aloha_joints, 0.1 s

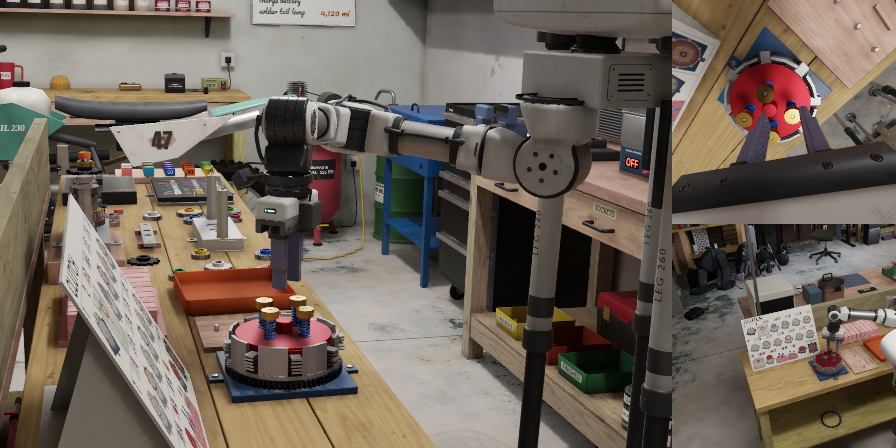R joints 54 94 -81 110 97 -97 -76, 706 5 141, 0 0 -100, -74 -67 0, 37. Torso joints 665. Base. Camera 1221 1221 511, -43 -88 -22, -90 43 2
[0.949, 1.644, -1.416, 1.914, 1.691, -1.692, -1.324, 0.33, 0.665, 0.000, 0.000, 0.000]

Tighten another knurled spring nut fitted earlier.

[0.964, 1.625, -1.416, 1.960, 1.684, -1.695, -1.457, 0.33, 0.666, 0.000, 0.000, 0.000]
